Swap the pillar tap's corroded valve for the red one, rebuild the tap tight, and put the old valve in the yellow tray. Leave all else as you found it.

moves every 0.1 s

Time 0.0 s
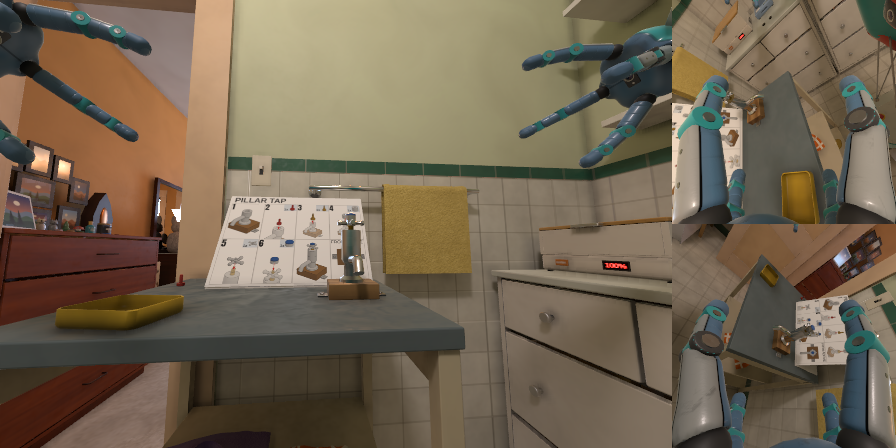C494 R574461317413540528525489596126t500427623i572500623m500572623r428500623e645491258 L442467300584549524529497404126t500573623i573500623m500427623r427500623e370503260 E490494

R500499499 L500499499
R500497499 L500497499
R500492499e498500505 L500492499e500493498
R501486498e497497508 L500486498e500487497
R501481498501500500500e497491507 L501481498501500500500e500482496
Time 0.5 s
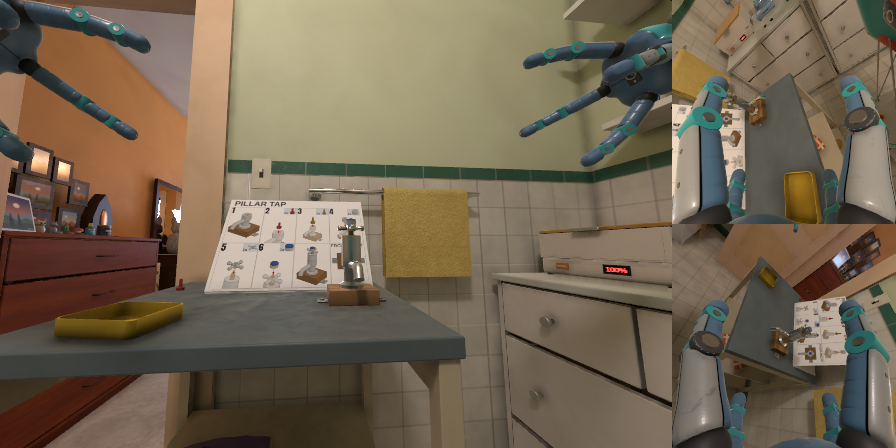C494 R574461317413540528525489596126t500427623i572500623m500572623r428500623e644494260 L442467300584549524529497404126t500573623i573500623m500427623r427500623e370503260 E490494

R500478499e497486506 L501478499e500478496
R500473499e497481506 L500473499e501474497
R500472499e497479505 L500473499e501474498
R500475499e498481504 L500476499e501477498
R500480499e498485502 L500480499e501480497
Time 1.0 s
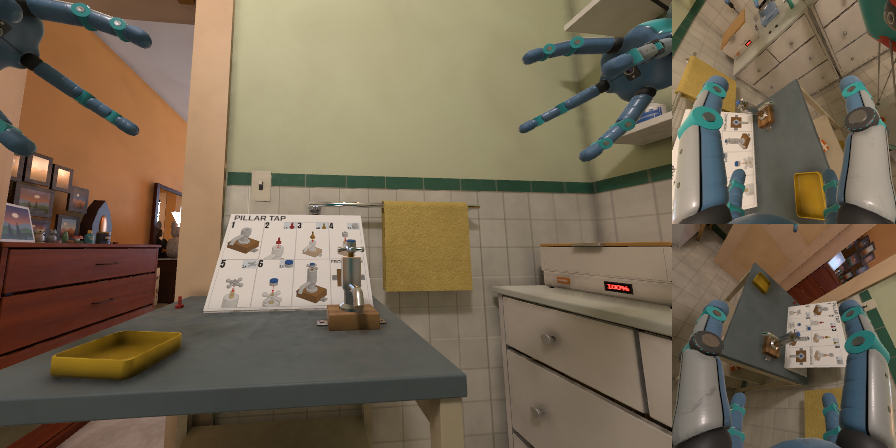C494 R574459317413540528525488596126t500427623i572500623m500572623r428500623e643495263 L442466300584549524529497404126t500573623i573500623m500427623r427500623e370502259 E490494

R501478499e498483502 L500478499e501479497
R500477499e498481502 L500476499e501477498
R500479500e498482502 L500478499e501479498
R500479500e498483502 L500479499e501480498
R501479500e498483502 L500480500e500480497
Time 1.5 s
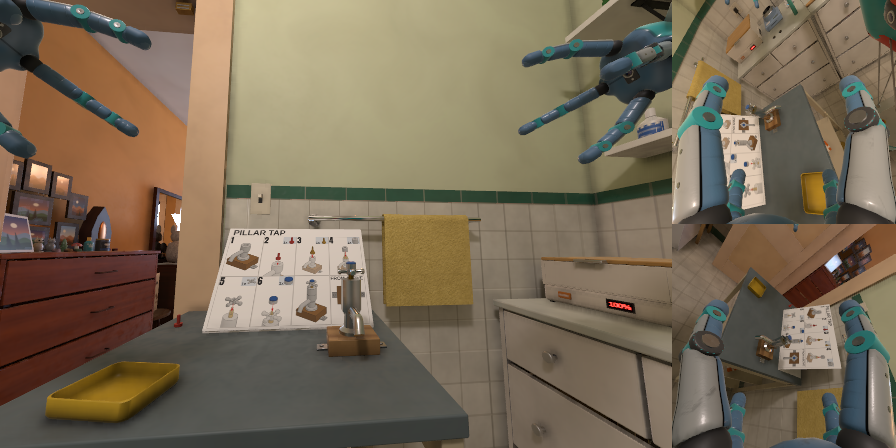C494 R574460317413540528525488596126t500427623i572500623m500572623r428500623e642497264 L442466300584549524529498404126t500573623i573500623m500427623r427500623e370502258 E490494

R500481499e498484501 L500481500e500481497
R500479499e498483502 L500479499e501480498
R500478499e498482502 L500478499e501479498
R500477500e498481503 L500477500e500477498
R500480500e498483502 L500480500e500480498
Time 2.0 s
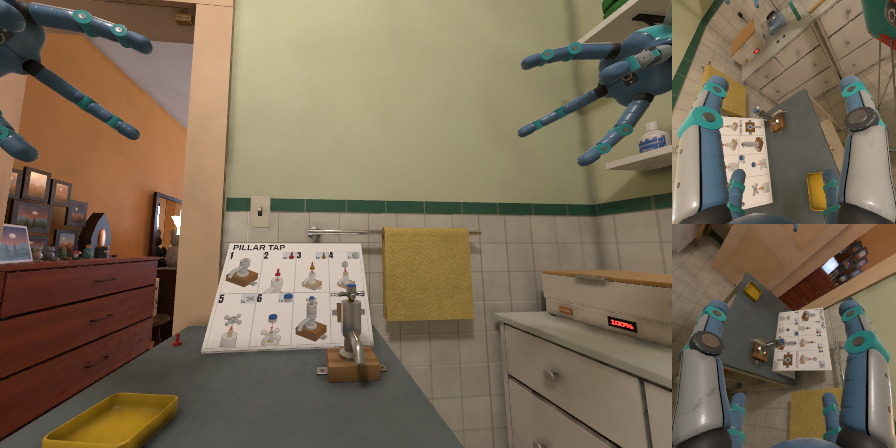C494 R574460318413540528525488596126t500427623i572500623m500572623r428500623e640499266 L442466301584549524529497404126t500573623i573500623m500427623r427500623e371502257 E490494

R500480500e498484502 L500481499e500481498
R500480499e498484502 L501481499e500481498
R500481499e498485503 L500480499e500481498
R500484500e497488502 L500483499e500483498
R500488500e497492502 L500489500499500500500e500487497
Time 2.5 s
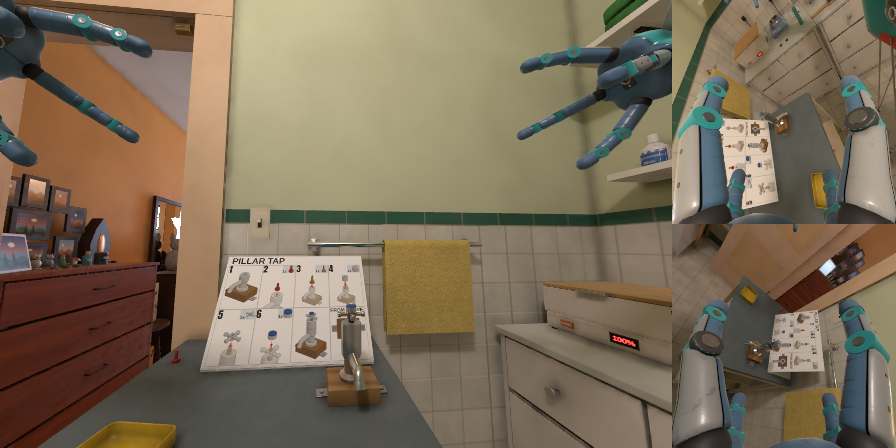C494 R574462318413540528525488596126t500427623i572500623m500572623r428500623e639501267 L442468301584549524529497404126t500573623i573500623m500427623r427500623e371503256 E490494

Re498497502 L500494500e500494498
Le500499500
hold
hold
hold
hold
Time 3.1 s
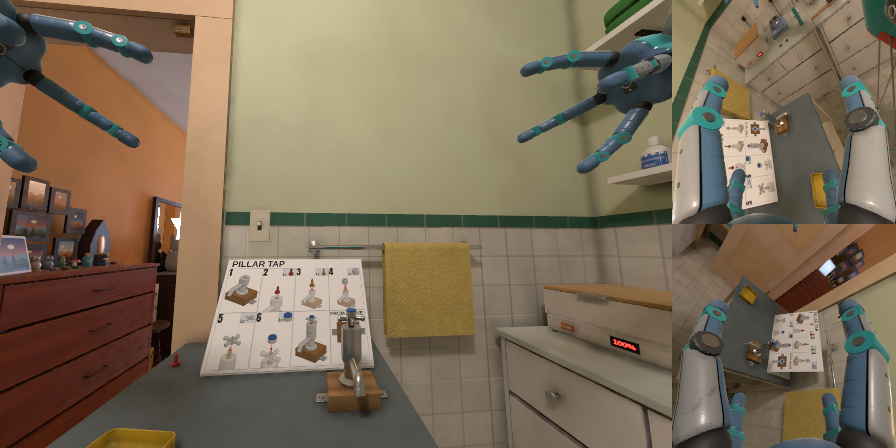C494 R574463318413540528525488596126t500427623i572500623m500572623r428500623e639502268 L441469301584549524529497404126t500573623i573500623m500427623r427500623e371502255 E490494

B500500496
B500500487
B500500474
R502498497 L502498498 B500499463
B500498454
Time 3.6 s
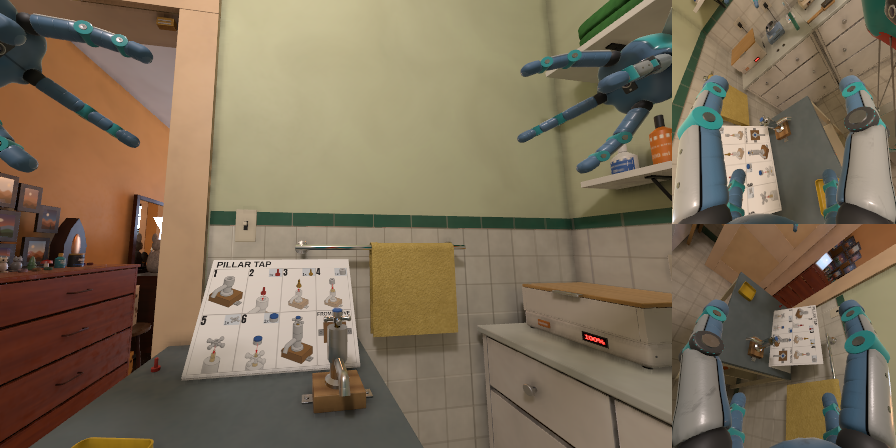C494 R574463318413540528525488596126t500427623i572500623m500572623r428500623e639502268 L442469301584549524529497404126t500573623i573500623m500427623r427500623e371502256 E490494

B500497445
B500496437
R501499499 L501499500 B500494431
R501499499499501500500 B500492428
B500490424
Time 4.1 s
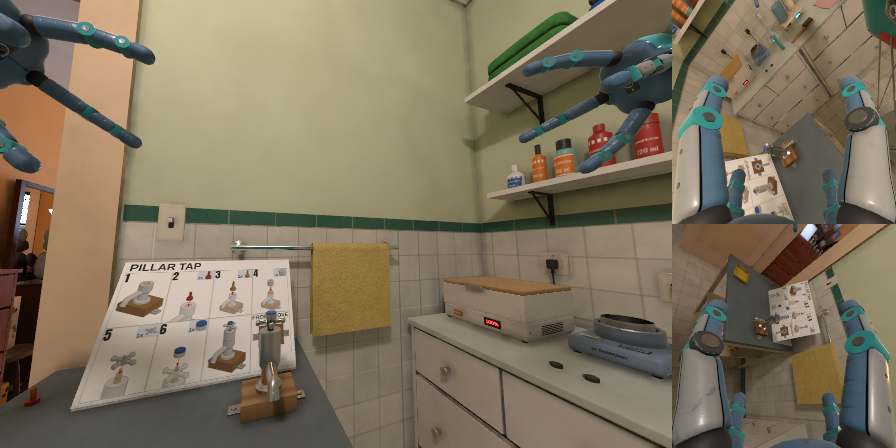C494 R574463318413540528526489596126t500427623i572500623m500572623r428500623e639502268 L442469301584549524529497404126t500573623i573500623m500427623r427500623e371502256 E490494

R500498499500500500500 B501487422
B501485423
R501499500 B502482428
B502480430
B503478433
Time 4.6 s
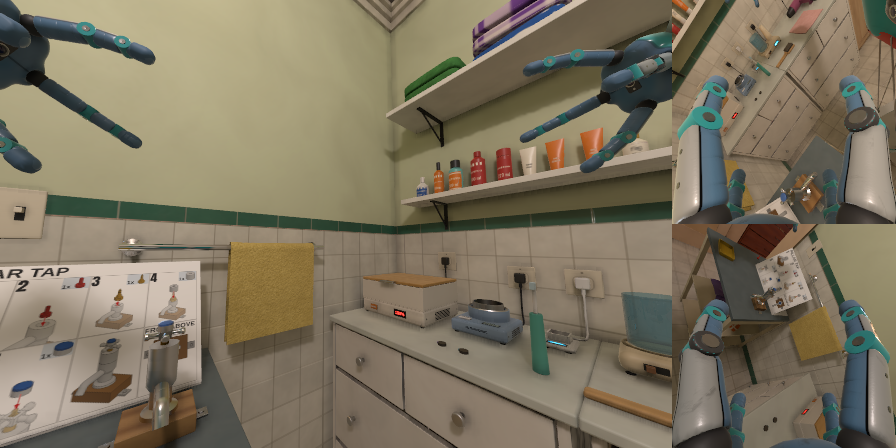C494 R575463318413540528526489596126t500427623i572500623m500572623r428500623e639502268 L442469301584549524529497404126t500573623i573500623m500427623r427500623e371502256 E490494

B503476440
R500499501 B504474450
B504472461
L500499499 B504471473
R499499500 B503470483
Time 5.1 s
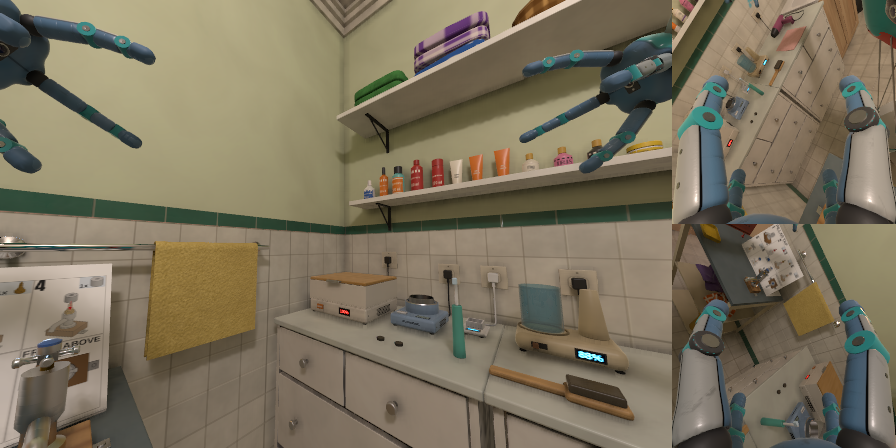C494 R575463318413540528526489596126t500427623i572500623m500572623r428500623e639502267 L442469301584549524529497404126t500573623i573500623m500427623r427500623e371502256 E490494

R499498499 B502469490
hold
hold
R500499500
L499499500
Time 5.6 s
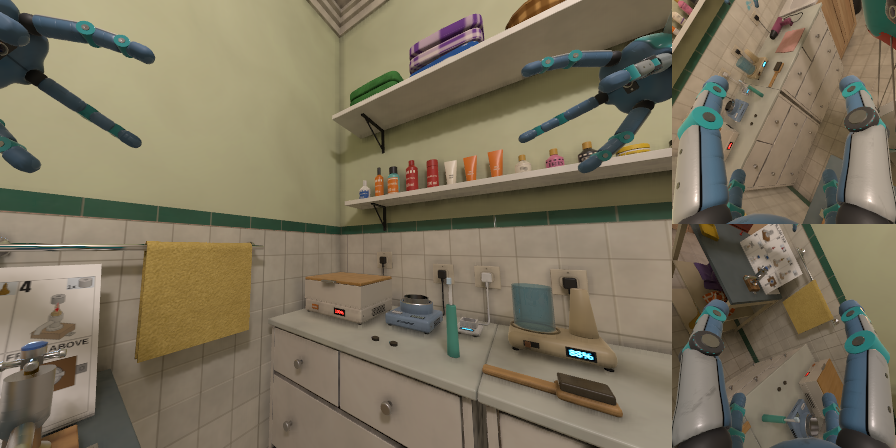C494 R574463318413541528526489596126t500427623i572500623m500572623r428500623e639501268 L442469301584549524529497404126t500573623i573500623m500427623r427500623e371502256 E490494

hold
hold
hold
hold
hold
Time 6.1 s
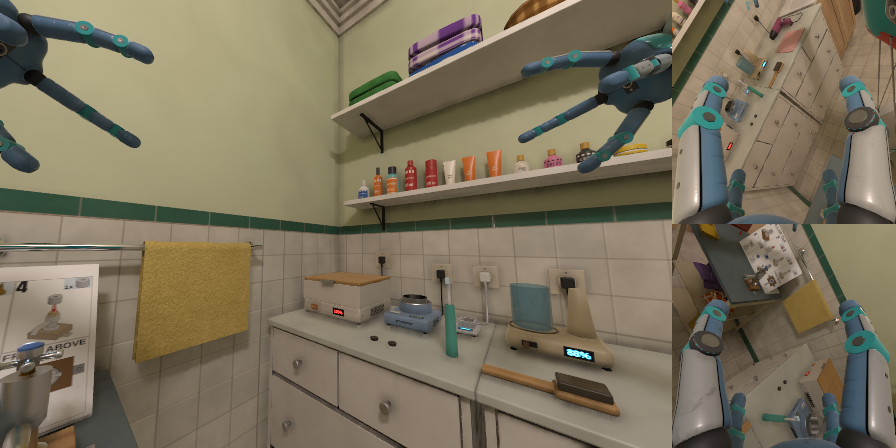C494 R574463318413541528526489596126t500427623i572500623m500572623r428500623e639501268 L442469301584549524529497404126t500573623i573500623m500427623r427500623e371502255 E490494

B500500500 E507503
E528511
E559523
E593537
E621548
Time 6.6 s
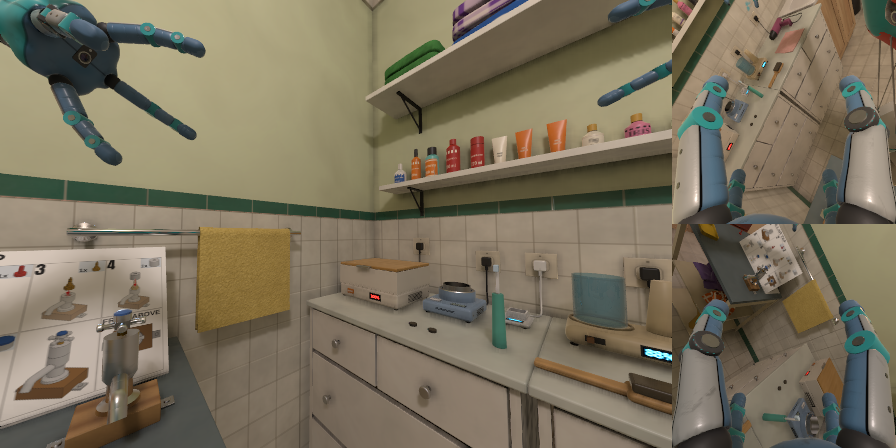C499 R591461300420540545545489589126t500427623i572500623m500572623r428500623e644500238 L458467310587549506509497400126t500573623i573500623m500427623r427500623e379500280 E502499

L499499499 E639555
E644557
E637554
R499499500 E618547
E589535
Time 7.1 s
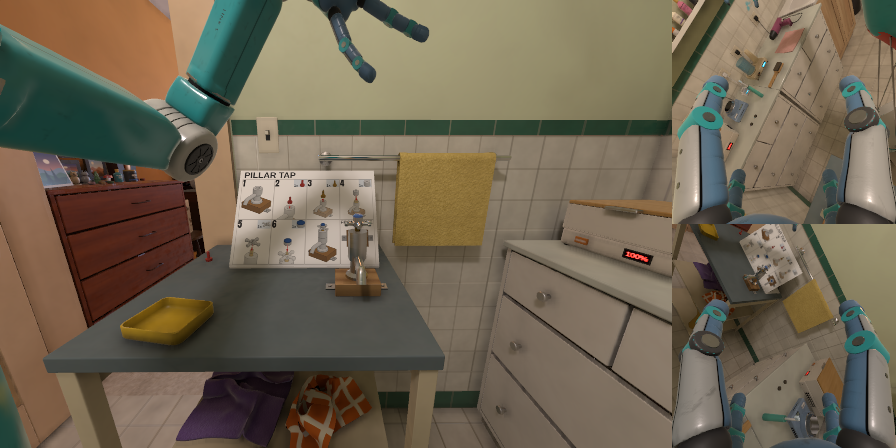C515 R617454218471541587593489536126t500427623i572500623m500572623r428500623e614492136 L524460315569549447440497420126t500573623i573500623m500427623r427500623e446493345 E544515

E554521
hold
hold
hold
hold
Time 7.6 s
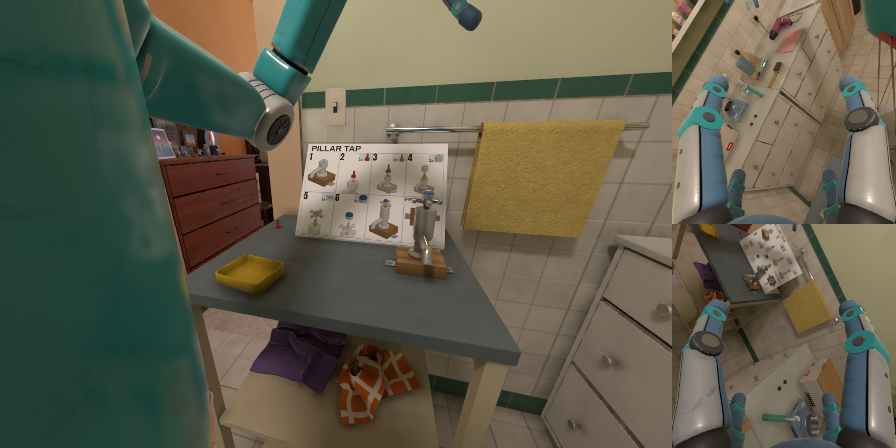C519 R613452196488541591598489518126t500427623i572500623m500572623r428500623e596491116 L541458308558549435426497432126t500573623i573500623m500427623r427500623e469491353 E555519

hold
hold
L500505505503500502500t500496500i496500500m500504500r504500500
L502511512505500503500t500488500i488500500m500512500r512500500
L502514515506500504500t500488500i488500500m500512500r512500500
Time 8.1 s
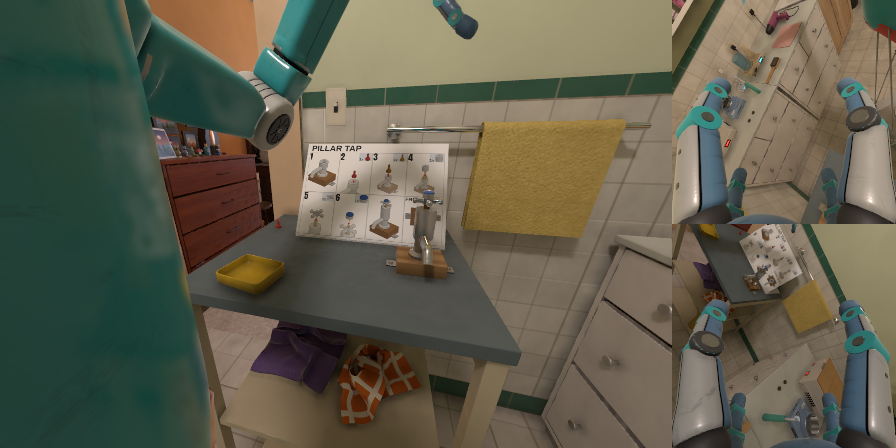C519 R613452196488540591598489518126t500427623i572500623m500572623r428500623e596491116 L541461311556553437426498432123t500568623i568500624m500432624r432500624e469491353 E555519

L503515515507500505500t500490500i489500500m500511500r511500500
L503516517509500505500t500493500i489500500m500511500r511500500
L503517519509500506500t500495500i489500500m500511500r511500500
L503518520510500507500t500495500i489500500m500511500r511500500
L504517520510500507500t500495500i489500500m500511500r511500500
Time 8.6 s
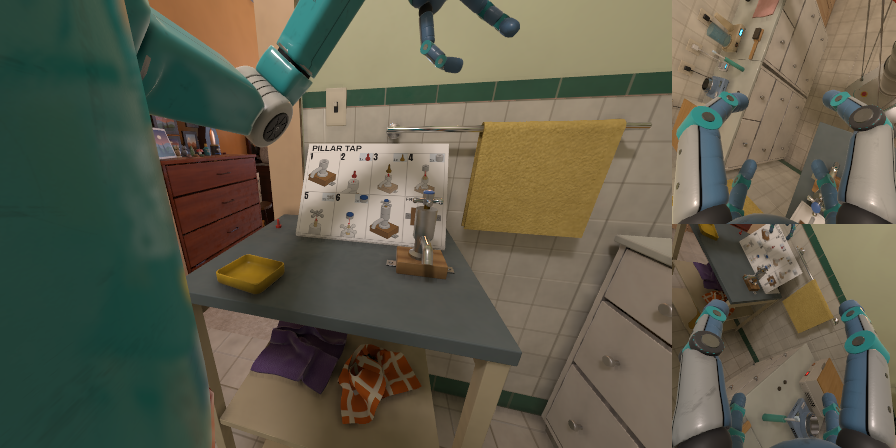C519 R613452196488541591598489518126t500427623i572500623m500572623r428500623e596491116 L543471321550568446426500432093t500555624i551500623m500449623r449500623e468489353 E555519

R500498499 L505517520510501507500t500493500i489500500m500511500r511500500
L505518520511501507500t500492500i488500500m500512500r512500500e496485502
L504518520511501507500t500491500i488500500m500512500r512500500
R498499499 L504517520510501507500t500491500i488500500m500512500r512500500e499486501
L504518518510501508500t500491500i494500500m500506500r506500500e502487500
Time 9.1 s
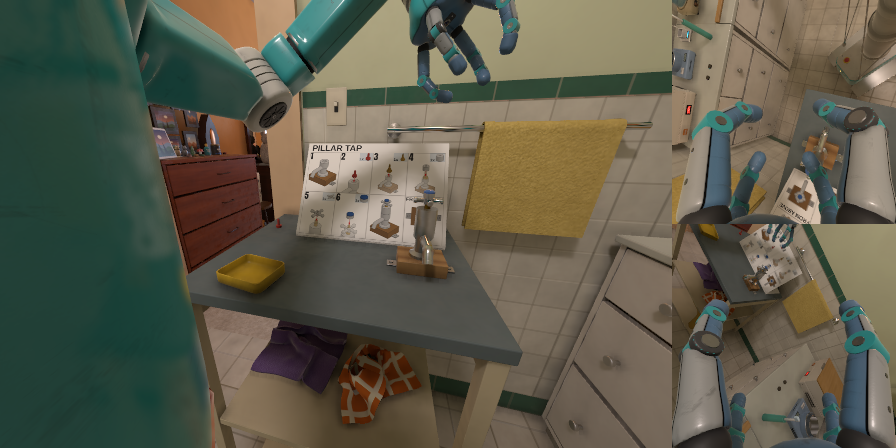C519 R613452196488541591598489518126t500427623i572500623m500572623r428500623e596490116 L546482333539583460425504434065t500544624i535500624m500465624r465500624e468483354 E555519

L504518519511501508500t500488500i494500500m500506500r506500500e502485500
L504519519510501508500t500488500e502485500
L504520519510501508500t500497499i493500498m500507498r507500498
L504520517510501508500t500497500i498500500m500502500r502500500
Re500500501 L504520516509501508500t500497500e508492498
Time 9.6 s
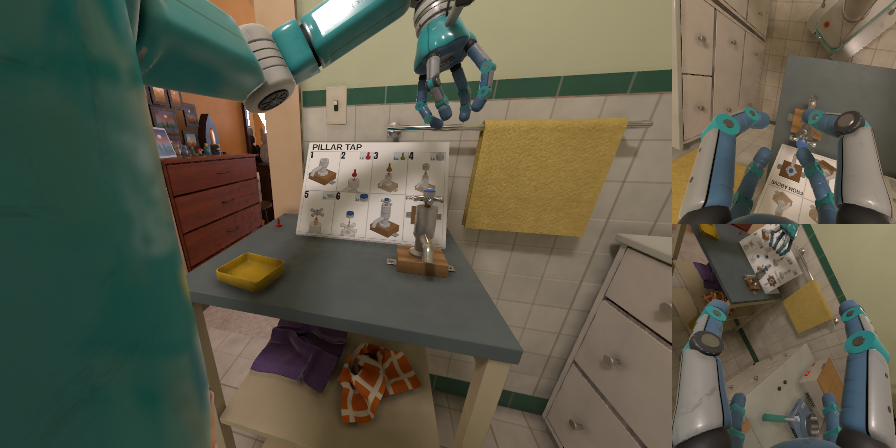C519 R613451196488541591598489518126t500427623i572500623m500572623r428500623e596490116 L548493344525594477423504437046t500533623i527500623m500473623r473500623e471476353 E555519

L503521517509501509500t500496500e508492498
R499499499 L503521517509501508500i501500500m500499500r499500500
L504523515508502508500
L504522514508502508500
L503519512507501507500
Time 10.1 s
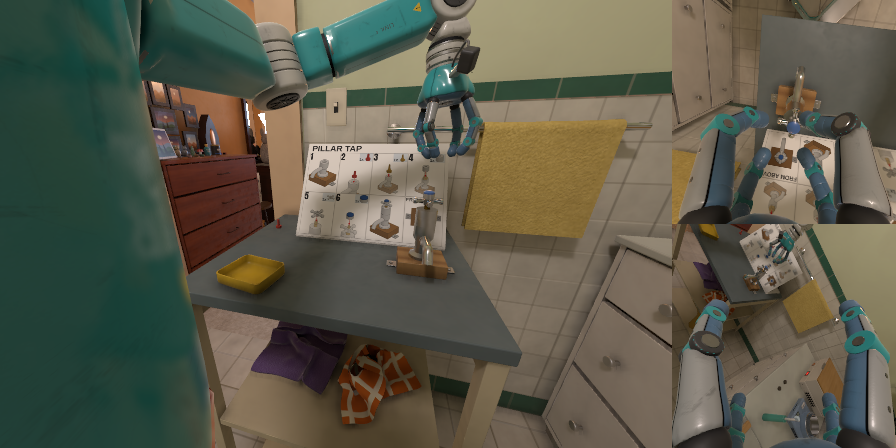C519 R613452196488541591598489518126t500427623i572500623m500572623r428500623e596491116 L550507353509599491421502439044t500529623i529500623m500471623r471500623e477476352 E555519

L502517510506500506500e507498498
L501514509505500505500e506495498
L501511508504501504500e506497498
L501507505503501502500
L500504501
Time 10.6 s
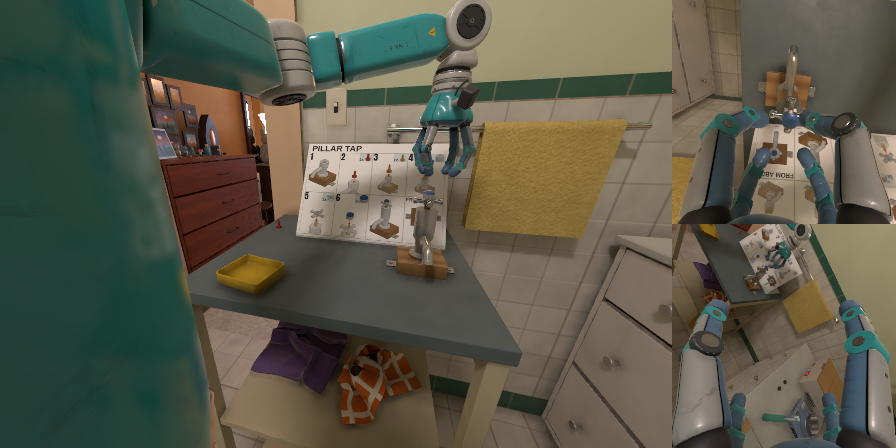C519 R613452196488541591598489518126t500427623i572500623m500572623r428500623e596491116 L551514358500600500420500440044t500529623i529500623m500471623r471500623e481476351 E555519

hold
hold
hold
hold
L499498500
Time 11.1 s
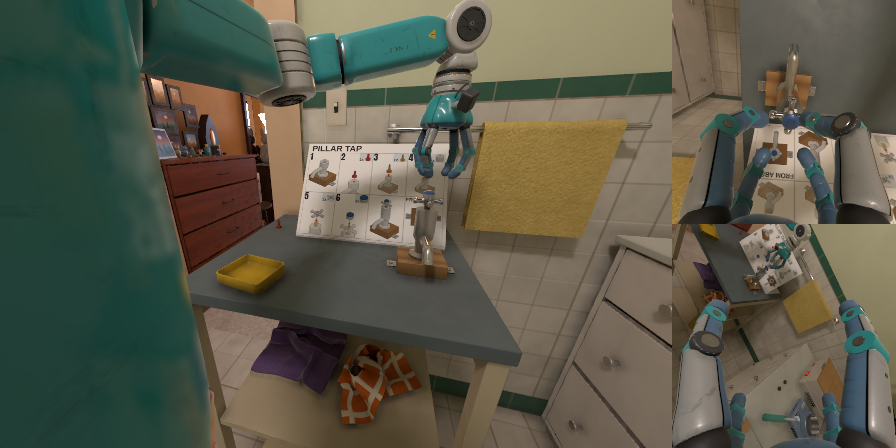C519 R613452196488541591598489518126t500427623i572500623m500572623r428500623e596491116 L551515358500600500420500440044t500529623i529500623m500471623r471500623e481476351 E555519

L498497500
hold
hold
L500498499
hold
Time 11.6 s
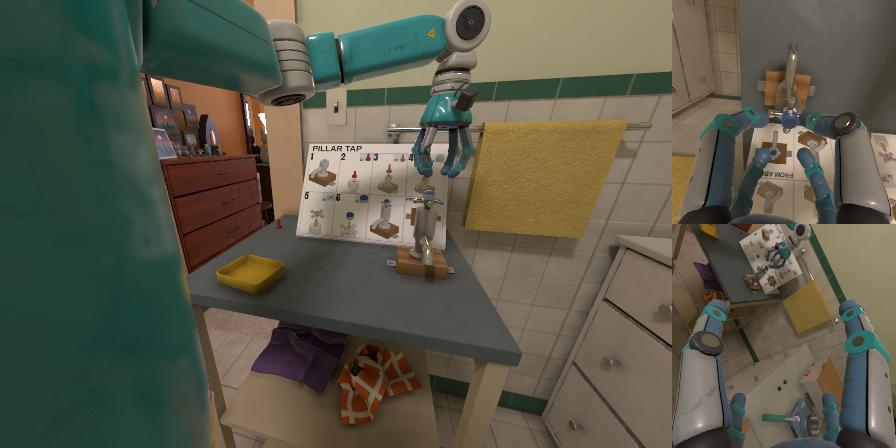C519 R613452196488541591598489518126t500427623i572500623m500572623r428500623e596491116 L551514358500600500420500440044t500529623i529500623m500471623r471500623e480476351 E555519

L499500499500501500500t500496500i496500500m500504500r504500500
L496507501500508500500t500495500i495500500m500505500r505500500
L494515503499515500500t500497500i497500500m500503500r503500500
L495520503499514500500t500496499i494500498m500506498r506500498
L497519501500508500500t500499500i499500500m500501500r501500500
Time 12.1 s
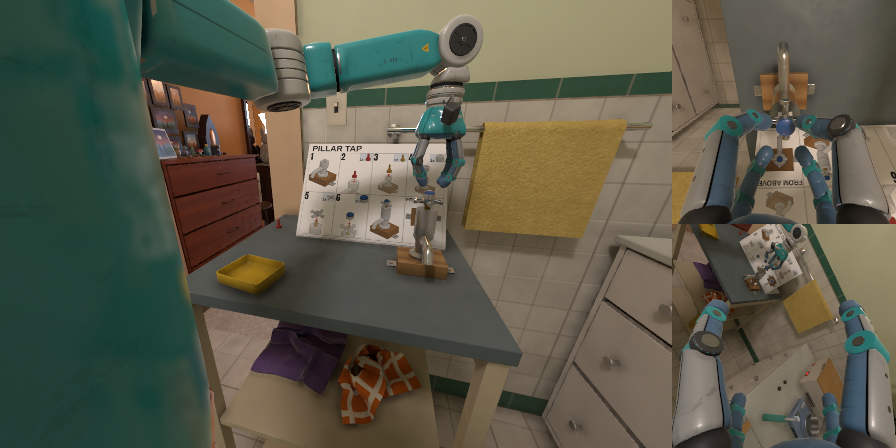C519 R613452196488541591598489518126t500427623i572500623m500572623r428500623e596491116 L550520359500600500411500454036t500525623i524500623m500476623r476500623e479478351 E555519

L498514500500504500500t500496498i495500498m500505498r505500498
L499508499t500494498i491500497m500509497r509500497
L500503499500500500500t500501500i501500500m500499500r499500500
Lt500499500i498500500m500502500r502500500
Lt500503501i505500502m500495502r495500502
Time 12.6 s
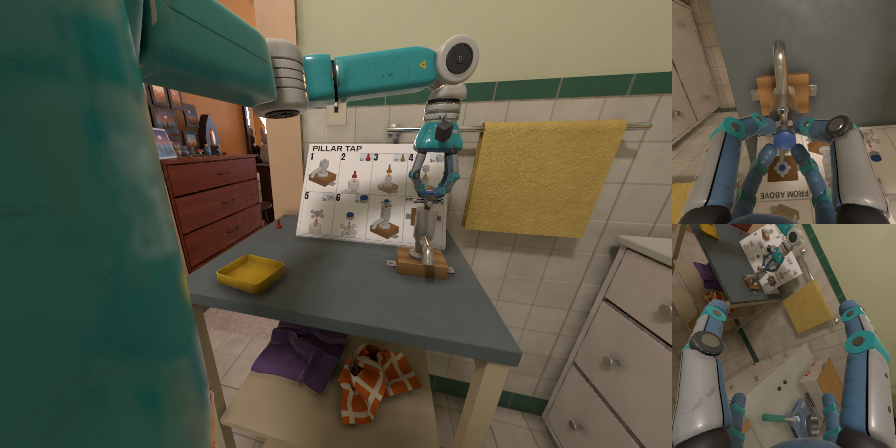C519 R613452196488541591598489518126t500427623i572500623m500572623r428500623e596491116 L550525359500600500410500457028t500522622i520500622m500480622r480500622e478481352 E555519

L499498500t500502501
Lt500498501i499500501m500501501r501500501
Lt500491501i491500501m500509501r509500501
Lt500497499i494500498m500506498r506500498
L499499500500499500500t500498500i498500500m500502500r502500500
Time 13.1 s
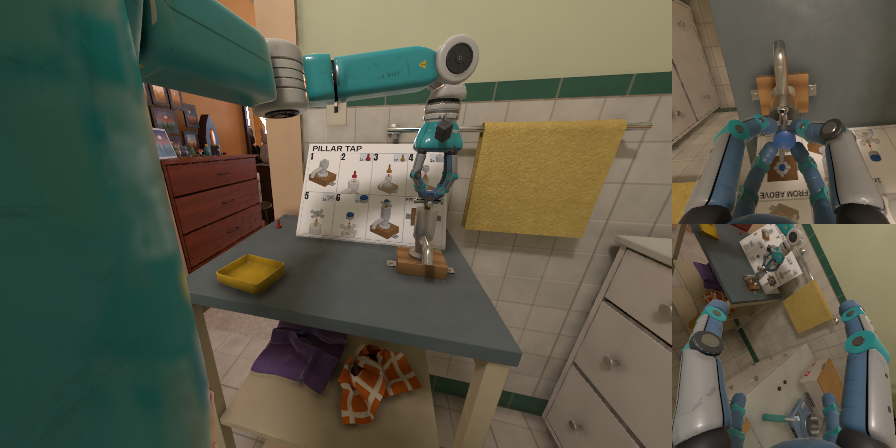C519 R613452196488541591598489518126t500427623i572500623m500572623r428500623e596491116 L550525359500600500410500456020t500517623i517500623m500483623r483500623e478481352 E555519

Lt500498499i498500499m500502499r502500499
Lt500491497i489500496m500511496r512500496
Lt500485493i480500490m500520490r520500490
Lt500488494i483500491m500517491r517500491
L499498499500499500500t500489495i484500492
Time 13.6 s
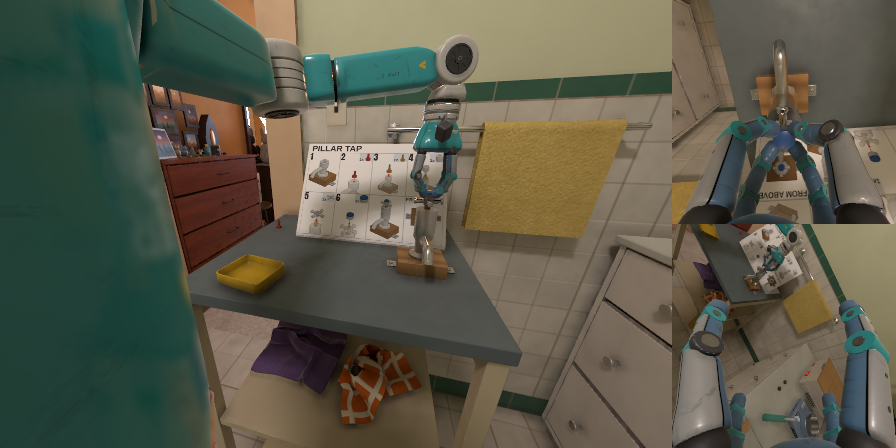C519 R613452196488541591598489518126t500427623i572500623m500572623r428500623e596491116 L550525359500600500410500456017t500515622i515500622m500485622r485500622e478481352 E555519

L499498499500490500500
L500498499501477500500
L499498499501461500500
L499498499501449500500
L499499499500444500500
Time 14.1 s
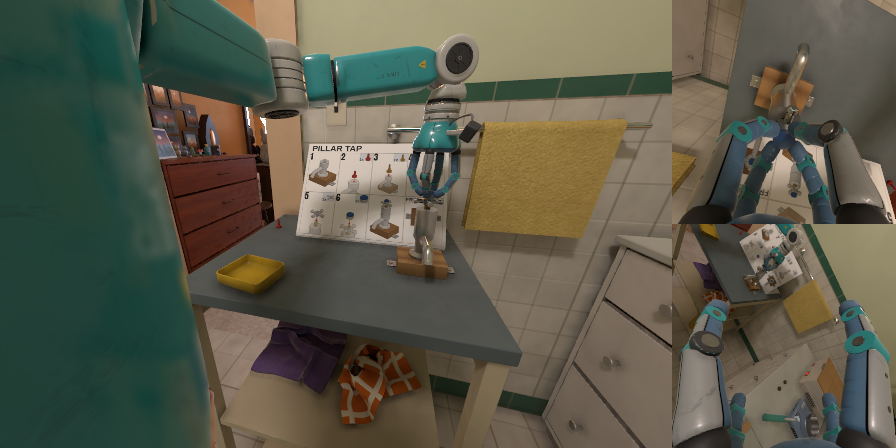C519 R613452196488541591598489518126t500427623i572500623m500572623r428500623e596491116 L549525359500600500446500416017t500515623i515500622m500485622r485500622e478481352 E555519

L499498499500443500500t500488494i482500490m500518490r519500490
L499498499501442500500t500486492i480500488m500521488r521500488
L499498499501442501500t500485491i478500486m500523486r523500486
L499498499501443500500
L499498499501443500500
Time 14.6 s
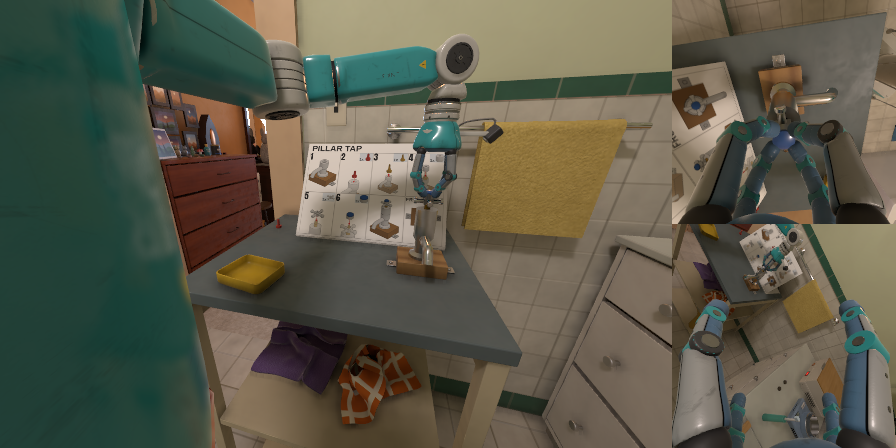C519 R613452196488541591598489518126t500427623i572500623m500572623r428500623e596491116 L549525359500600500548500412016t500514622i515500622m500485622r485500622e478481351 E555519

L499498499500442500500
L499498499500442500500
L499498499501442500500
L499498499501442501500
L499498499500442501500
